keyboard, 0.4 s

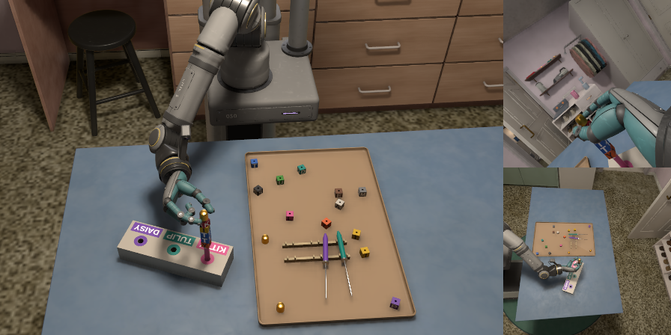R -89 838 701, 79 5 -61, -61 0 -79, 11, tips 13 23 105, 12 56 105, 5 37 62. Base. Camera 1852, 0 71 70, 100 0 0

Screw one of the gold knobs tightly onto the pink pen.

> s1 q16
